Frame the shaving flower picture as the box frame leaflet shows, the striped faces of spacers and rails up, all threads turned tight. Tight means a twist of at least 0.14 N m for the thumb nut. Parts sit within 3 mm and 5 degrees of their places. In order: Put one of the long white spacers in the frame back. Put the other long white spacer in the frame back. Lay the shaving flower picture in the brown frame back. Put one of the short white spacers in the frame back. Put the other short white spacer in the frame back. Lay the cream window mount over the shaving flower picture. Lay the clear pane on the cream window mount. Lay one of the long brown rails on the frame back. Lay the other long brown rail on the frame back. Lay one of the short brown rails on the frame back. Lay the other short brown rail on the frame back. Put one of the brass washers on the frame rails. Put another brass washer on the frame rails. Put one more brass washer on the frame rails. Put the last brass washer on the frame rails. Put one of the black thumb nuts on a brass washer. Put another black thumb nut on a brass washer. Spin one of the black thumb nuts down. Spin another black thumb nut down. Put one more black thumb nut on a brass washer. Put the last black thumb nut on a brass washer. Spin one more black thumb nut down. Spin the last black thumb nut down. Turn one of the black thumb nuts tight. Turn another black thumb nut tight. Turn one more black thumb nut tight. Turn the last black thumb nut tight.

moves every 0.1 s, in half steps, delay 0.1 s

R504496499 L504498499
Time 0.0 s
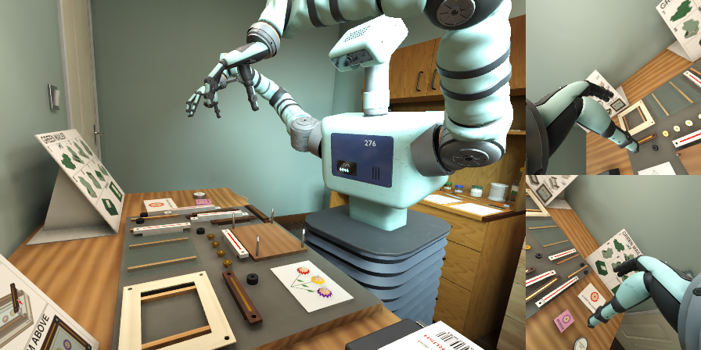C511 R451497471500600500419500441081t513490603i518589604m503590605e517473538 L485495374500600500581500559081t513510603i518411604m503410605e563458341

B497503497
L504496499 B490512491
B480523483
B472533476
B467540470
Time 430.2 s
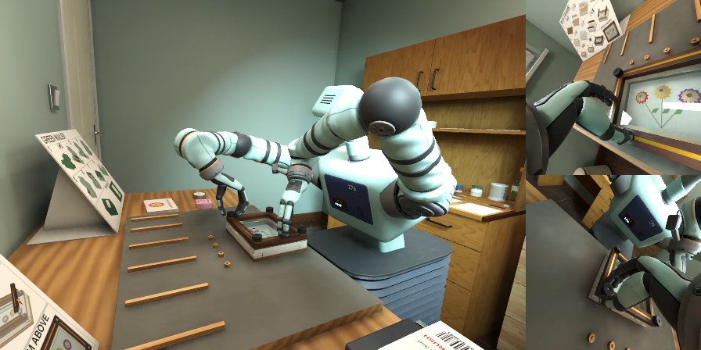C511 R481562416500600499597500526021t513522604i520555605m506555605e479521476 L517563397500600499531501595061t513497605i520424606m505424605e551494356

Rt500503500i499500500m500495500
Rt500503500m500501500
Rt499500500i500498499m500499499
R500500498502508500500t500506498i500493498m499496498 Lm500497502
R502500500502548500500t501511497i499490498m499492497
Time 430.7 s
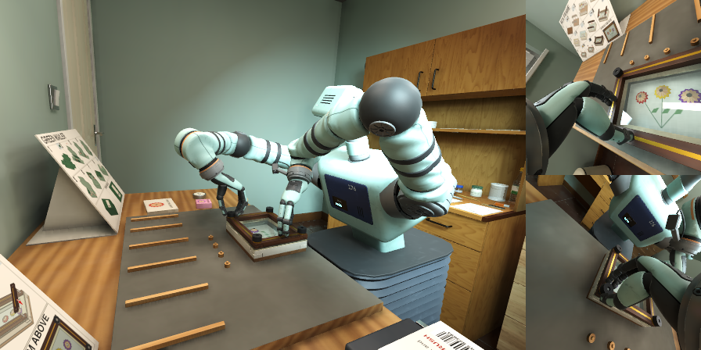C511 R481562415500600500597500524017t513524604i521554605m506554605e479521476 L517563397500600499531501595061t513497605i520424606m505424605e551494356

R502500500500592500500t502514496i498490498m499491497
R500498500498612500500t503516495i498490497m500492497
R500498500500608498500 Lt500500499m499497501
R500496500500568498500t506515495
R500496500498524498500
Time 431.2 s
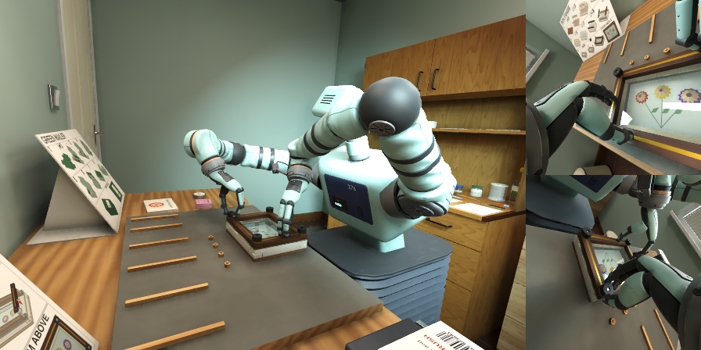C511 R481563416500600500585500447013t508526603i521552605m506551605e473531493 L517563397500600499530501595061t513497604i520424606m505424605e551494356

hold
Rt510514496
Rt508511497i498493498m499494498 Lt500500501
Rt503504499i499498499m500498499
R502498500t500499500i500501500m500501500
Ri500501500
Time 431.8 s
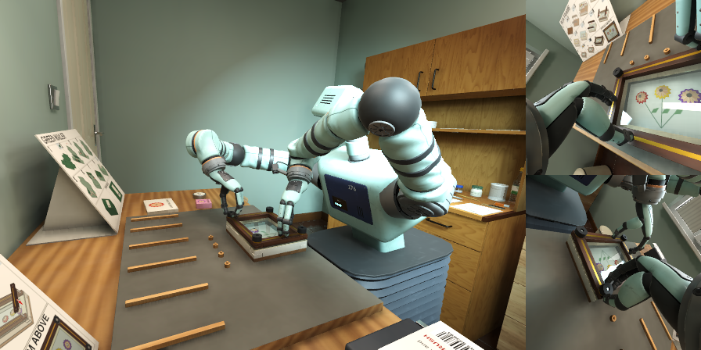C511 R481562415500600499582499443014t508526603i521553605m505552605e473532496 L517564397500600499531501595061t512497604i520424606m505424605e551494356

Rt500498500i500502500m500502500 Lt501500500i500500499
Rt501498500i500502500m500502500 Lm500498502
Rt502494500i500507500m500507500
Rt503492501i500508500m500508500
Rt504494501i499506500 Li500500501
Ri499503500
hold
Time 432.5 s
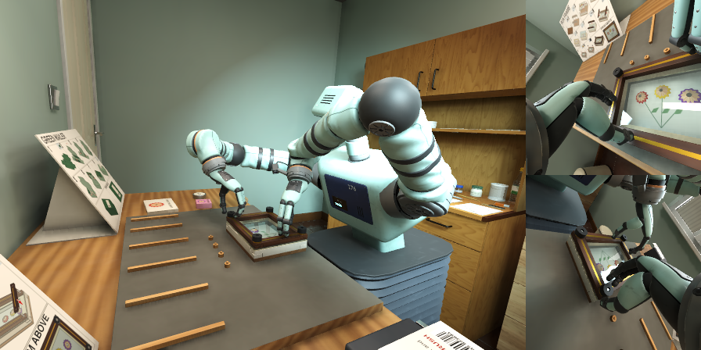C511 R481562416500600499582500443031t510518604i521561606m506561605e473532497 L517564397500600499531501595061t513497604i520424605m505424605e551494356

R500498498502492500500t502500500
R500498498502452502500t501500500 Lt500500501
R502500500500410502500
R504500497500390500500
R504498497502386500500
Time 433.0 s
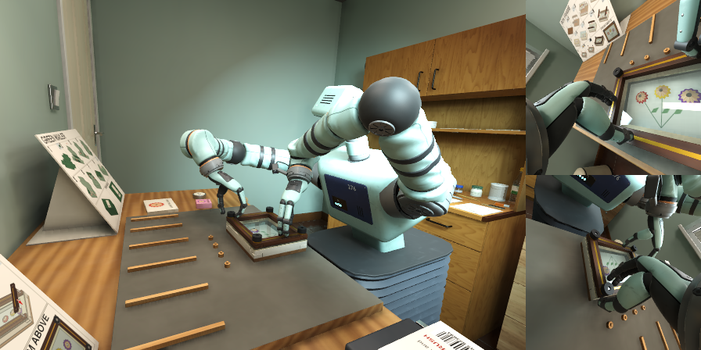C511 R481563416500600500597500475033t512517604i520562606m506562605e474528488 L517563397500600499530501595060t513497605i520424606m505424605e551494356

R502496500500386502500 Lt501500500
R502496500500394500500t500503500i500496500m500497500
R502496500502434500500t500505500i500494500m500495500
hold
R500498502500496502500t500504500i500494500m500495500
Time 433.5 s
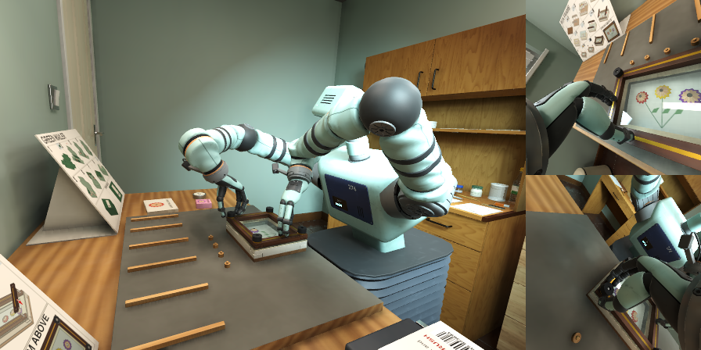C511 R481562415501600500577500564026t512520604i520558606m506559605e485513467 L517563397500600499531501595060t513497605i520424606m506425605e551494356

Rt500504500i500494500m500495500
R502498500t500504500i500494500m500495500
Rt500504500i500499499m500495500 Lt500500499
Rt500504500m500500499
Rt501505498i499494498m499497498
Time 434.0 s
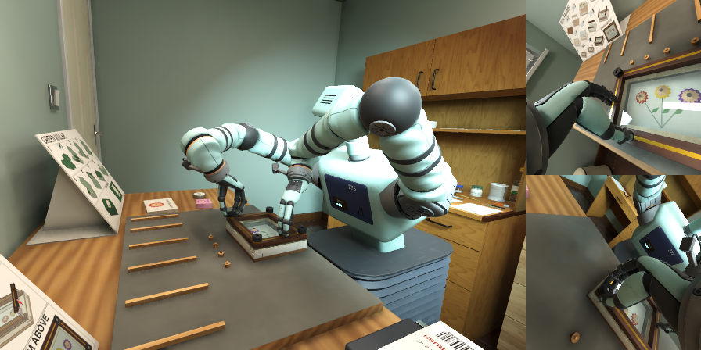C511 R481562416500600500577500564018t513524605i521553606m506554606e485513467 L517563397500600499531501595060t513497605i520424606m506424605e551494356

Rt501511497i498490498m499494497 Lm499498501
R502500500500508500500m499493498
R502500500500548500500t501511497m500493498
R502500500500592500500t501513496i498491497m500493497 Lt500500501
R500500500500612500500t502515495i498490497m500493497
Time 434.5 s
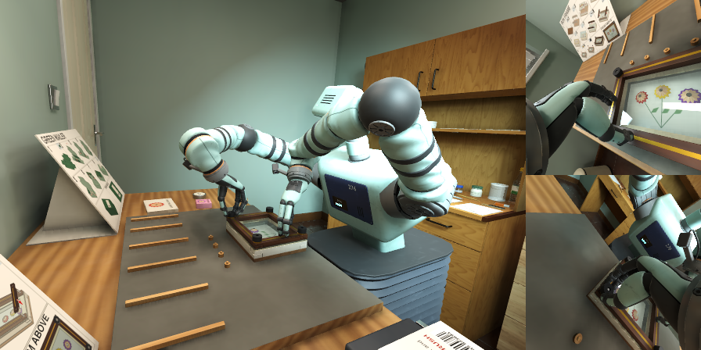C511 R481562416499600500586500551015t512525604i520552606m505553605e483516470 L517564397499600499531501595061t513497604i520424606m505424605e551494356

R500498498500608498500t504516495
R502498498500568498500t507515495m500492497 Li500500499
R502498498500524498500t509514496
hold
Rt511514495i498490496m499493497 Lm500498502
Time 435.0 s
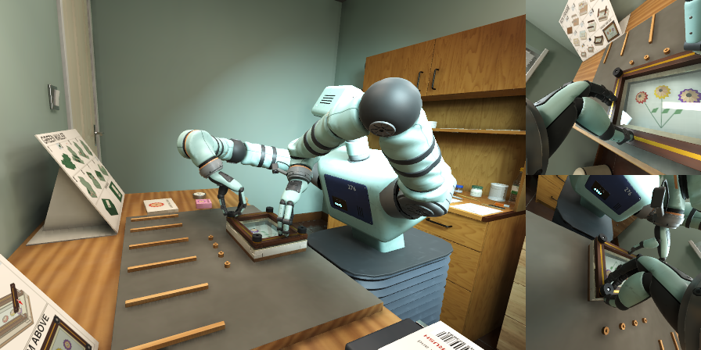C511 R481562416500600500598500482013t507526603i520552606m506552605e475528486 L517563397500600500531500595060t512497605i520425605m505424605e551494356

R500498500t508511497i498492497m499495498
Rt503504499i499497499m500498499 Li500500501
Rt500499500i500501500m501501500
Rt500499500i500501500m501501500
Rt500498500i500502500m500502500
Rt501498500i500502500m500502500
Rt502494501i500507500m500506500
Rt504492501i499510499m500508500
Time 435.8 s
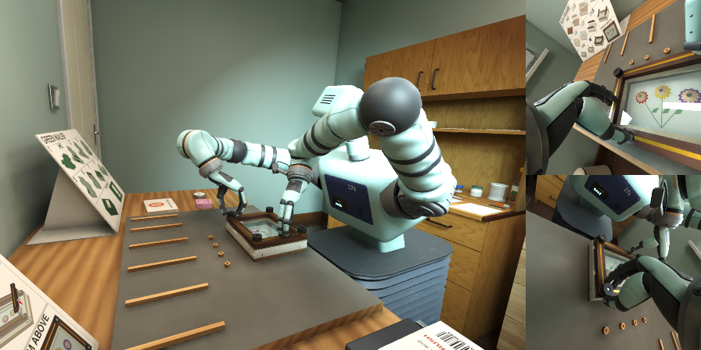C511 R481562416500600500598500482018t506524603i521554606m506555605e475528486 L517563397500600499530501595060t513497605i520424606m505424605e551494356

Rt504494501i499507499
Rt504496500m499503500
hold
Rt502499500
Rt501497501i500504501m500497499 Lt501500499
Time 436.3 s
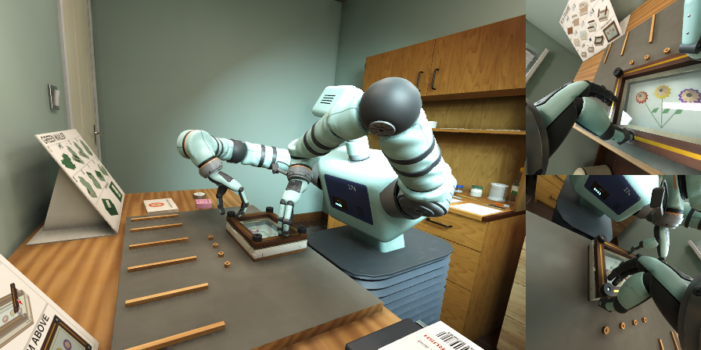C511 R481562416500600500598500482033t512517604i520563605m505562605e475528486 L517563397500600499530501595060t513497605i520424606m505424605e551494356

Rt500489502i498512502m499486490
Rt500480501i496520501m499475473
Rt501477499i494519499m500479464
Rt501483497i495515497m501485466
Rm501498483
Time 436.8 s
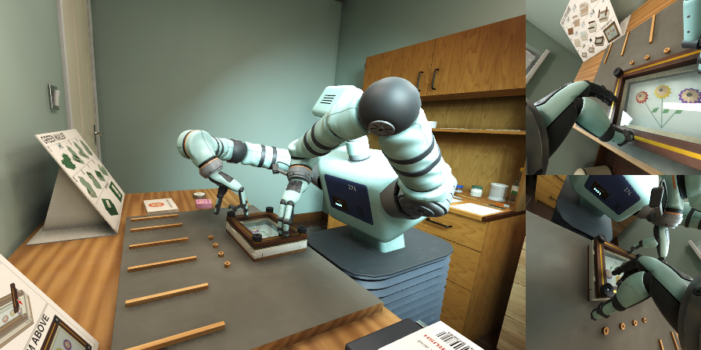C511 R481562416500600500598500482053t513495605i515584606m504538575e475528486 L517564397500600499531502595061t513497604i520424606m506424605e551494356

Rm501498494 Lt500499501
Rm500499497
Rt499503501i499497501
Rt499509501i499495501
Rt500509501
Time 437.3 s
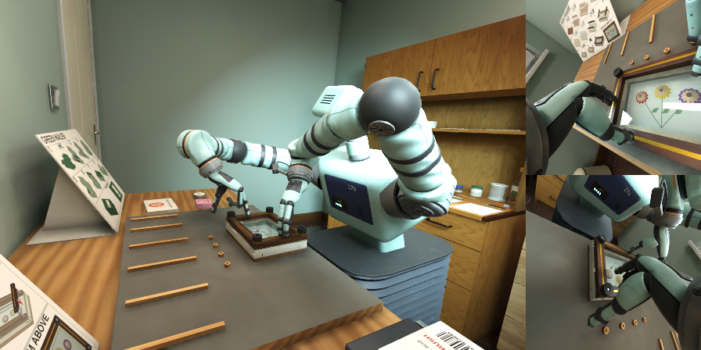C511 R481562416500600500598500482058t513491604i513587605m505536563e475528486 L517563397500600499531501595060t513497604i520424606m505424605e551494356

Ri500495500
Rt500504500i500495500
Rt500504500i500495500
Rt500505500i500495500
Rt500505500i500495500
Rt500504500i500495500
Rt500504500i500495500
Rt500503500i500495500
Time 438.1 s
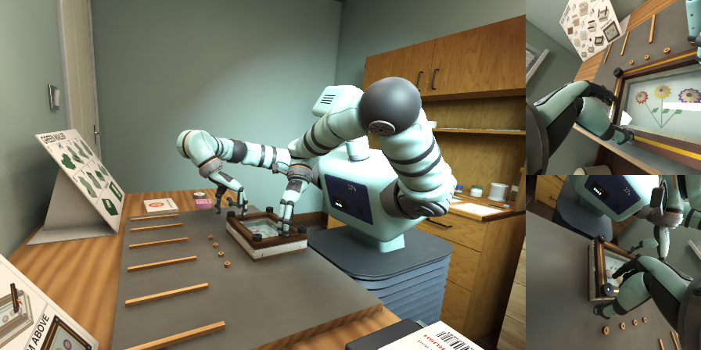C511 R481562416500600500598500482037t513505605i513574605m505536563e475528486 L517563397500600499530501595060t513497604i520424606m505424605e551494356

Rt500503500i500495500
Rt500503500i500495500 Lm500499501
Rt500503500i500495500
Rt500504500i500495500
Rt500504500i500495500
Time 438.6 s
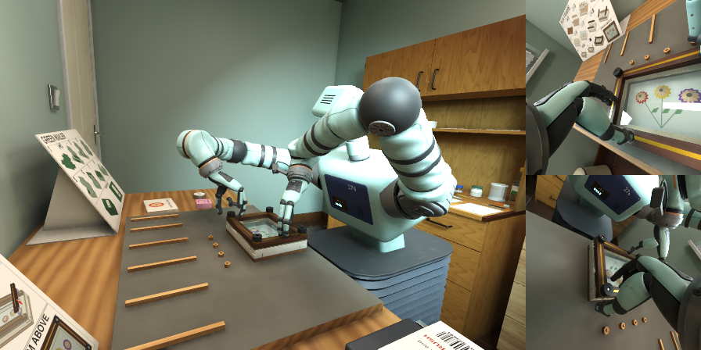C511 R481562416500600500598500482028t512510605i513566605m505536563e475528486 L517563397500600499530501595060t513497604i520424606m505424605e551494356

Rt500504500i500495500
Rt500504500i500495500
Rt500504500i500495500 Li500500499
Rt500504500i500495500 Lt500499500
Rt500504500i500495500
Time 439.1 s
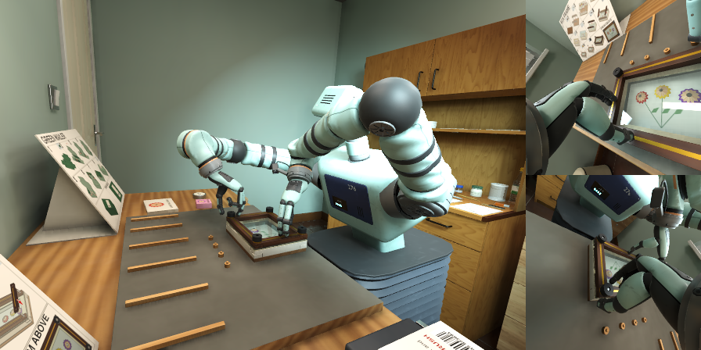C511 R481562416500600500598500482020t513515605i513559605m505536563e475528486 L517563397500600499530501595060t513497604i520425605m505424605e551494356

Rt500505500i500495500
Rt500505500i500495500
Rt500505500
Rt500505500i500500499
Rt500505500 Li500500501
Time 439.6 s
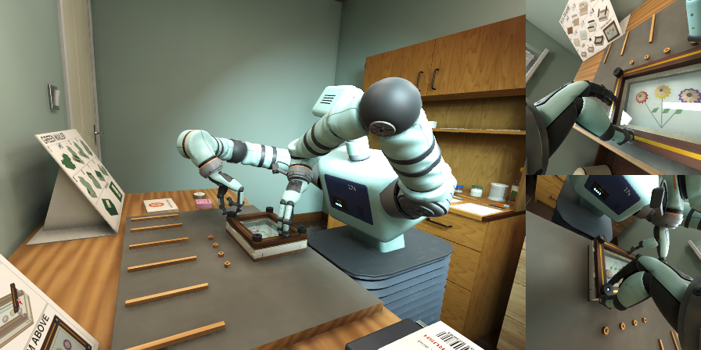C511 R481562416500600500598500482011t513522605i513555606m505536563e475528486 L517564397500600499530501595060t513497604i520424605m506424605e551494356

Rt500505500
Rt500501500i500499500
Rt501506498i501492499m500500499
Rt501512496i502486496m500500497
Rt501516495i502483495
Rt501515495m500500497
Rt501515495m500500497 Li500500499
Lt500498500m500499502
Rm500500497
Rt502515495
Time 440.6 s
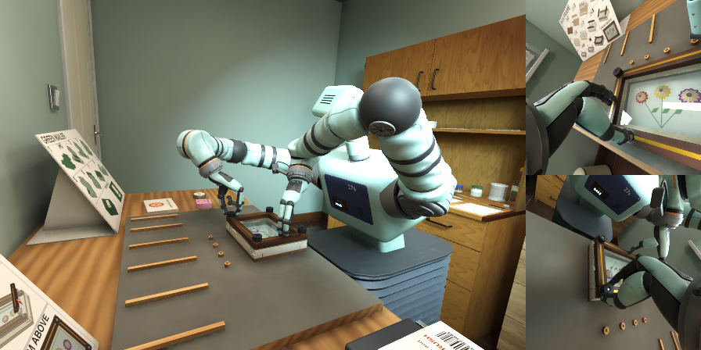C511 R481562416500600500598500482007t513525604i513554605m505536558e475528486 L517564397500600499530501595060t513497604i520424605m505424605e551494356

Lt500498501
Rm500500498 Li500500501
hold
hold
Rm500501498 Lm499499502
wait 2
Rt501509497i502491497m500499502 Lt500499500
Rt500496500i500504500m500499503 Lm500499501
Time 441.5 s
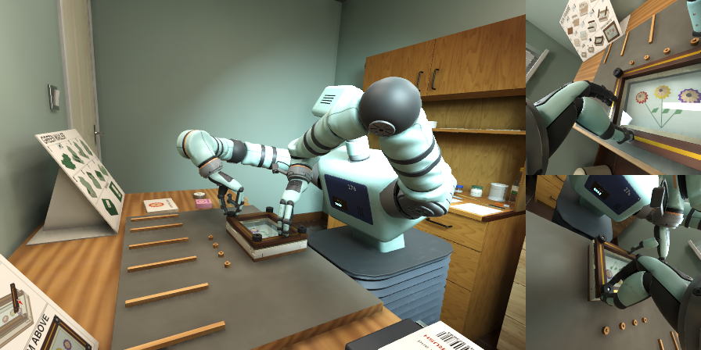C511 R481562416500600500598500482008t513526604i513554605m505537553e475528486 L517563397500600499531501595060t513497605i520424606m505424606e551494356

Rt498495500i501505500m500499504
Rt494497500i505503500
Rt489501500i510499500m500500502 Lt500499499
Rt488505500i512495500m500500502
Rt492507500i509493500
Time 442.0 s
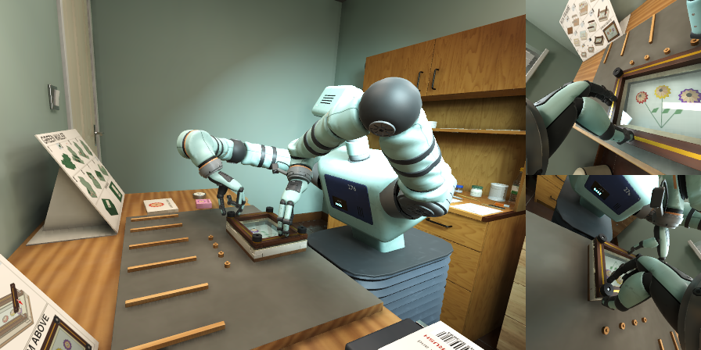C511 R481562416500600500598500482012t505522604i520557605m505536557e475528486 L517563397500600499530501595060t513497604i520424606m505424605e551494356

Rt500510500i501491499
Rt509514498i495486496
Rt513517497i492483494m500500501
Rt514511498i493487495 Lt500498501
hold
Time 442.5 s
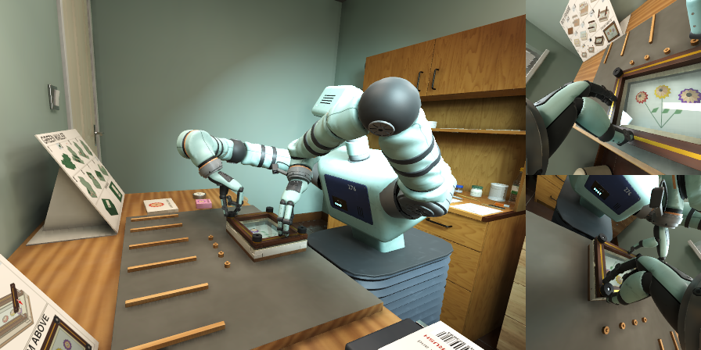C511 R481562416500600500598500482000t503530605i523549605m505536559e475528486 L517564397500600499530501595061t513497604i520424606m505424605e551494356

Rt513512497 Lm500500502
Rt513513496i495487494
Rt513514495 Lt500499500
Rt513515495i496486494 Lm500500501
Rt513515494
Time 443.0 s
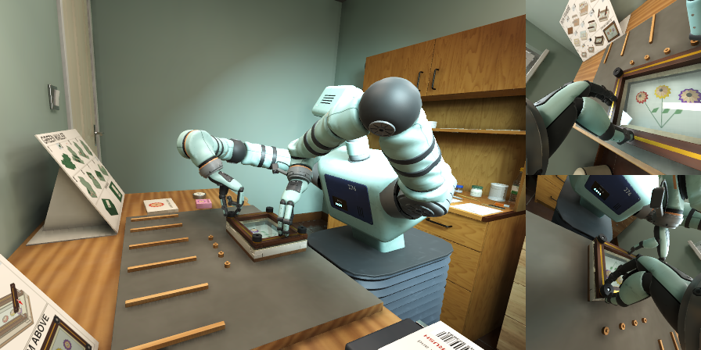C511 R481562416500600500598500482003t504528604i519552605m505536559e475528486 L517563397500600499530501595060t513497604i520424606m505424605e551494356

Rt513516494i497485494
hold
Rt506497501i498502500
Rt504494501i500505500
Rt503494500i501505500
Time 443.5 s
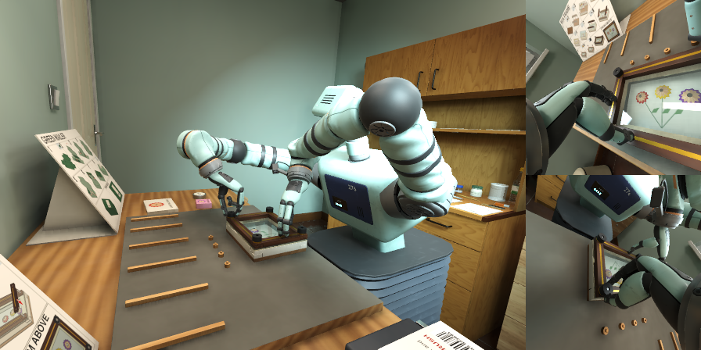C511 R481562415500600500598500482008t507525604i515555606m505536559e475528486 L517564397500600499530501595061t513498604i520425606m506425605e551494356

Rt499497500i503503500
Rt494501500i507499500m500500501 Li500500499
Rt491504500i510496500 Lt500498501
Rt491506500i509494500 Lm499500502
Rt497508500i503493499
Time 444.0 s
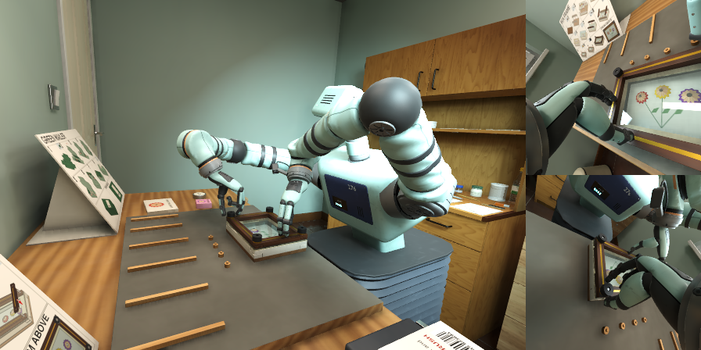C511 R481562416500600500598500482008t500525604i525555606m505536560e475528486 L517563397500600499530501595060t513497605i520425605m505424605e551494356

Rt506512499i496488497
Rt512516497i492484494 Li500500501
Rt515511498i493487495 Lt500498500
Ri494488496
hold
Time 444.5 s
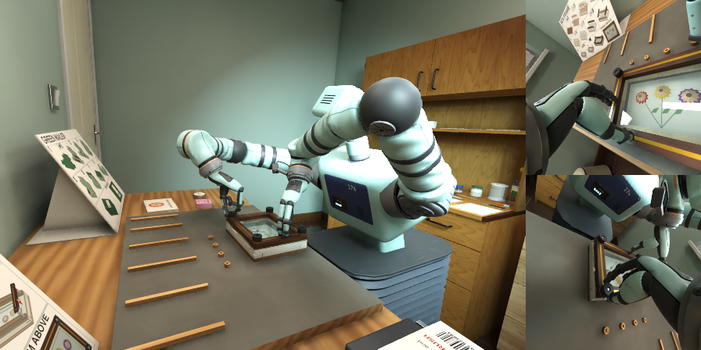C511 R481562416500600500598500482000t502530604i522551605m505536560e475528486 L517563397500600499531501595060t513497605i520424606m505424605e551494356

hold
Rt513511497i496487495 Lt500498500
Rt514512497
Rt514512496i496486494
hold
Lt500498500
Rt503498501i499501500 Lm500499502
Rt502495501i501503500
Rt501494501i502504500
Rt500496500i503502499 Lm500499501
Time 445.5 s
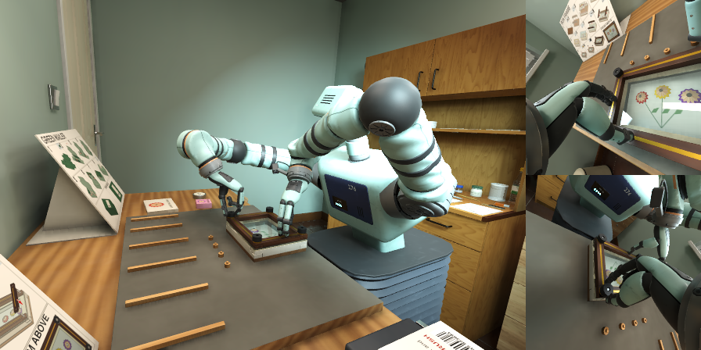C511 R481562416500600500598500482005t503527604i520554606m505536560e475528486 L517563397500600499531501595060t513497605i520424606m505424605e551494356

Rt497499500i504500500
Rt495502500i504498500 Lt500498500
Rt495504500i504497500
Rt498505500i502496500
Rt504509499i497491498 Lt500498500
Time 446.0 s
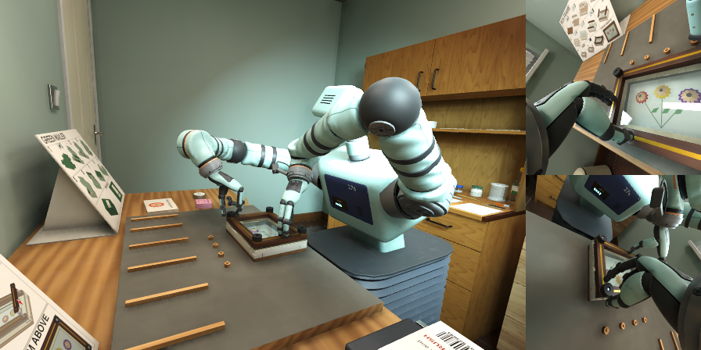C511 R481562416500600500598500482007t499525605i525554606m505536560e475528486 L517564397500600499530501595060t513497604i520424606m505424605e551494356

Rt511514498i493486496
Rt513516497i492484494 Li500500499m500500501
Rt515510498i494488495
Ri495488495
hold
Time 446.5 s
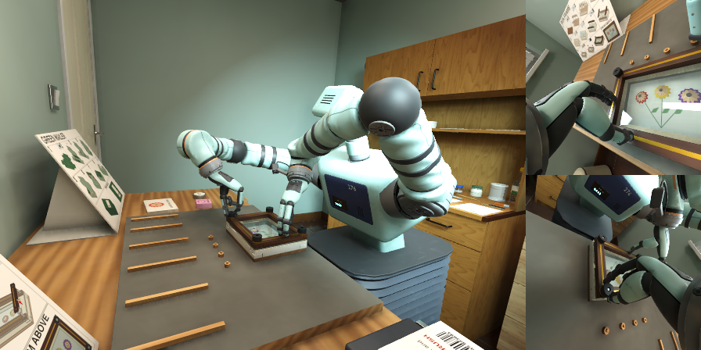C511 R481562416500600500598500482000t502531604i523550605m505536560e475528486 L517564397500600499530501595060t513497604i520425605m505424605e551494356

Lm500500502
hold
Ri495487495
Li500500501
Rt513511497
Ri496487495
Rt508512497i497488495
Rt502503499i500497498 Lt499497501
Rt498496500i503503499
Rt499495501i502504500 Lm499499502
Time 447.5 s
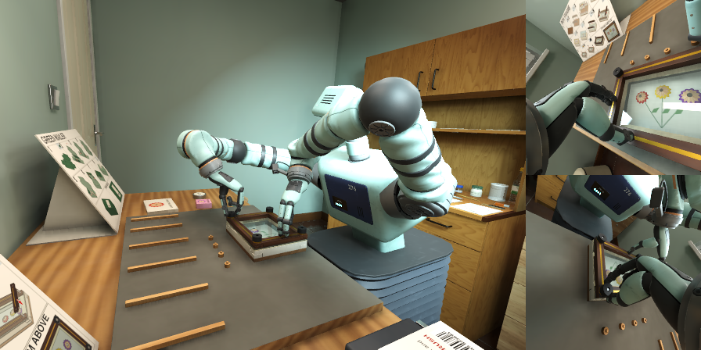C511 R481562416500600500598500482001t501530604i522551605m505536560e475528486 L517563397500600499530501595060t513497604i520424606m506424605e551494356

Rt503493501i498505500
Rt507494500i493505500
Rt510495500i490504500
Rt499500500i501500500
Rt501500500i499500500m500500501
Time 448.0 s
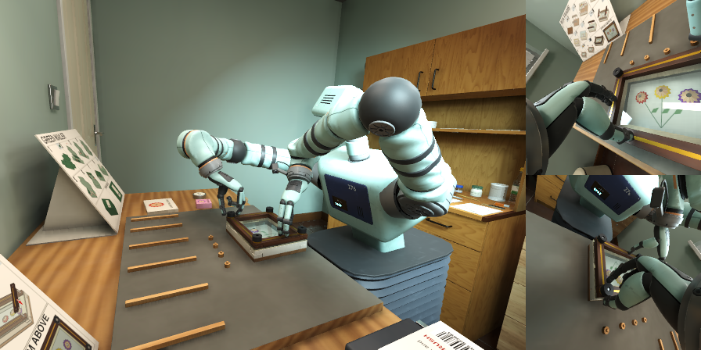C511 R481562416500600500598500482012t507522604i517558605m505536560e475528486 L517563397500600499530501595060t512497605i520424606m505424605e551494356

Rt504499500i497500500m500501502 Lt500498500
hold
Rt505506500i496499500
Rt502505500i498497500
Rt501505500i499496500 Lm500500501
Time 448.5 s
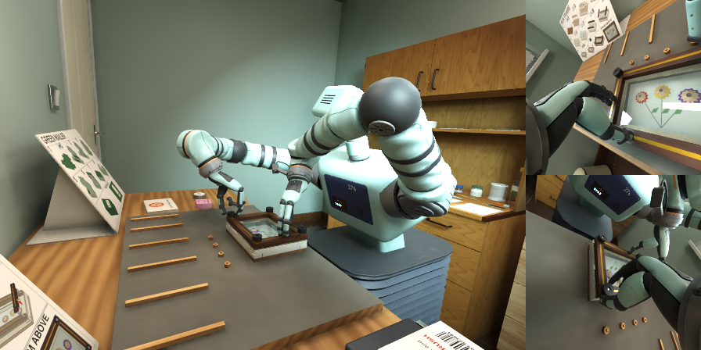C511 R481562416500600500598500482013t512522604i513558605m505537562e475528486 L517563397500600499531501595060t512497605i520424606m505424605e551494356

Rt501499500i500495500 Lt500498500
Rt500502500i500498500
Rt501509498i501493498m500500499
Rt501516495i502488496m500500497
Rt502518494i503485495 Lt500498500
Rm500500497
Rt502517494i502484495m500500497
hold
Rm500500497 Li500500499
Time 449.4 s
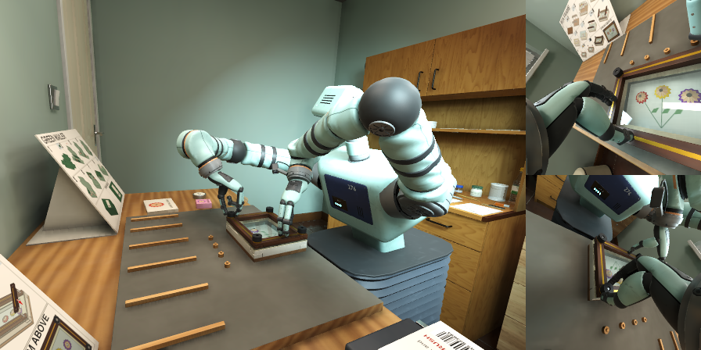C511 R481562416500600500598500482007t512526604i513554605m505537558e475528486 L517564397500600499530501595060t513497604i520424606m505424605e551494356

Lm500500501
hold
Rm500500498
hold
hold
Rm500501498 Lm501500502
hold
hold
Lm500500502
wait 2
Rt501512497i502489497m500500501
Rt500498500i500502500m500500502
Rt499495500i501505500
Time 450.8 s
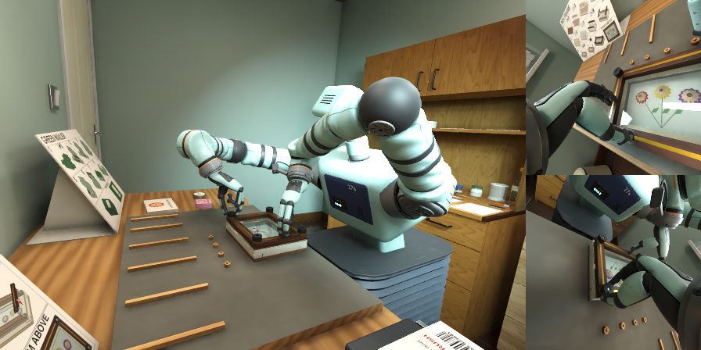C511 R481562416500600500598500482008t512526605i513554605m506538553e475528486 L517563397500600499530501595060t513497604i520425605m506424605e551494356

Rt495497500i504504500m500500502
Rt490500500i509500500m500500502
Rt488505500i512496500
Rt490507500i509493500m500500502
Rt498509500i503491499
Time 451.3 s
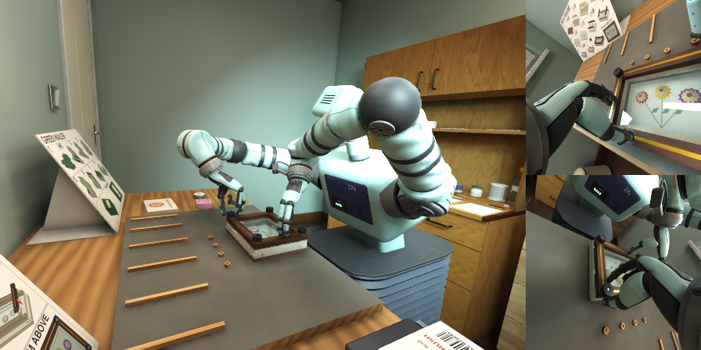C511 R481562416500600500598500482010t502524605i523556605m506538556e475528486 L517563397500600499530501595060t513497604i520425605m506424605e551494356

Rt508514499i496487497
Rt513517497i493484495
Rt515511498i494488496m500500501
Ri494488495 Lt500497501
Rt514510497
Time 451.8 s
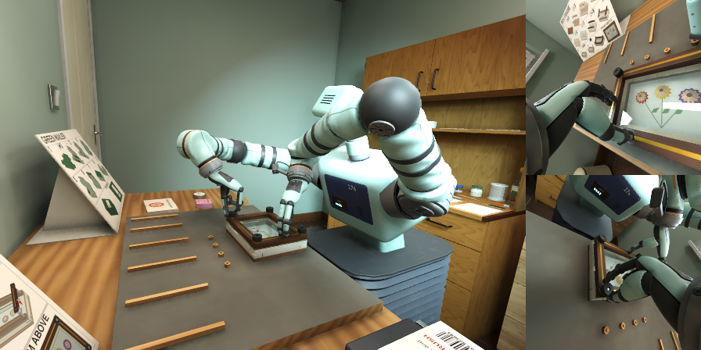C511 R481562416500600500598500482001t502531605i523550606m506538557e475528486 L517563397500600499530501595060t513497604i520425605m506424605e551494356

Rt514512496i494487494
Rt514513495i494486494
Rt514514494
Rt514515494
Ri498484494 Lt499497500
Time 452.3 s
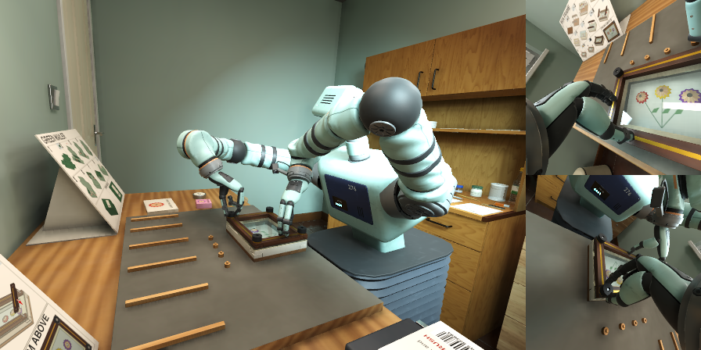C511 R481563415500600500598500482003t504529604i517552606m506538558e475528486 L517563397500600499530501595060t513497605i520425605m506425605e551494356

Lm499499501
Rt509496501i497502500
Rt509493501i497505500
Rt509492501i498506500 Lt500496499
Rt502496500i501504499
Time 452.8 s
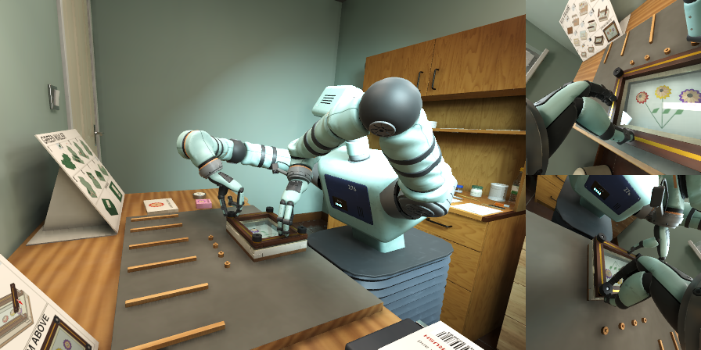C511 R481563415500600500598500482009t508525604i513555606m506538558e475528486 L517563397500600499530501595060t513497605i520425605m505425605e551494356

Rt493499500i507501500
Rt488503500i512497500 Lt500497500
Rt487506500i512494500
Rt494508500i507492499
Rt503512500i498489498 Lt500497501
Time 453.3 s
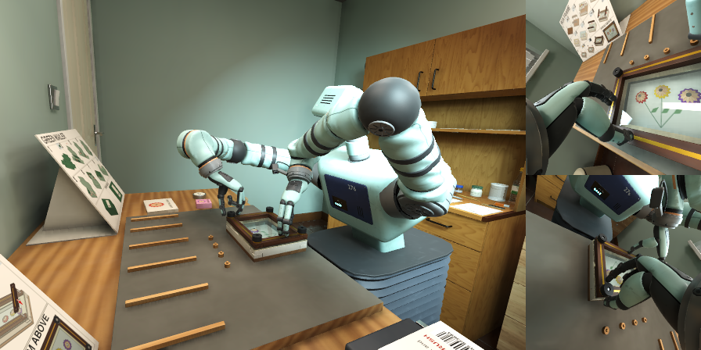C511 R481562416500600500598500482009t500525605i525555605m506538558e475528486 L517564397500600499531501595060t512497604i520425605m505424605e551494356

Rt512516498i493484496
Rt513516497i492484495 Lm500500502
Rt514510498i494488496
Rt514510498i494488495
Rt514511497i495487494
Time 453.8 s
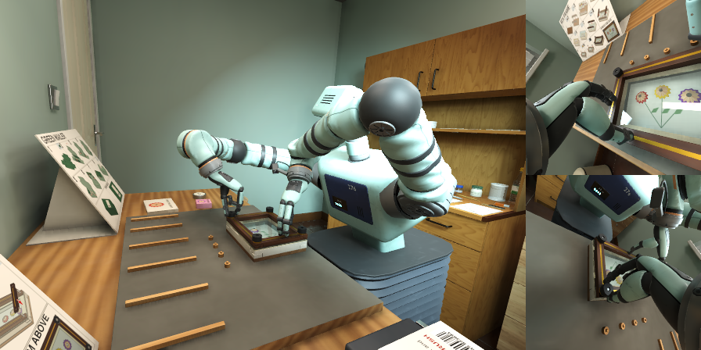C511 R481562416500600500598500482001t502530605i522551606m506538558e475528486 L517563397500600499531501595060t513497605i520425605m505424605e551494356

Rt514513496 Lm499500502
Rt514514495
Rt515515494i497485493
Ri496484493
hold
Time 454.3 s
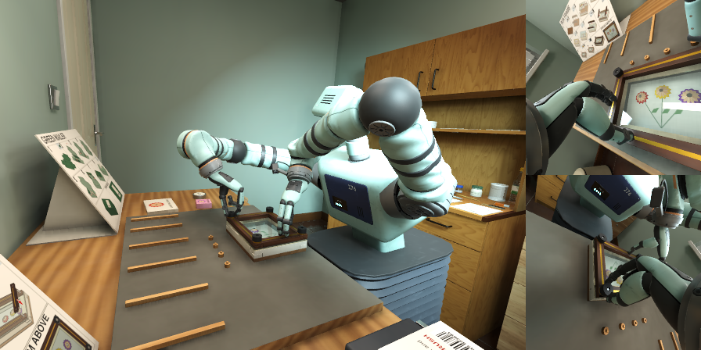C511 R481563415500600500598500482002t503530604i519552606m506538558e475528486 L517563397500600499531501595060t513497605i520425605m505424605e551494356

Ri499483494
Rt509508498i501489497 Lt500497500
Rt508497500i500500499
Rt507490501i499507500
hold
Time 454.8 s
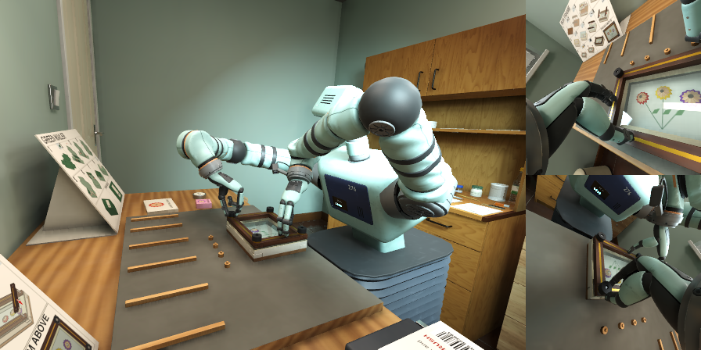C511 R481563415500600500598500482006t507528604i513554605m506538558e475528486 L517563397500600499531501595060t512497604i520425605m505425605e551494356

Lm499498501
Rt501498500
Rt499499500 Lm500499501
Rt500501500
Rt500499500i501499500m500500502
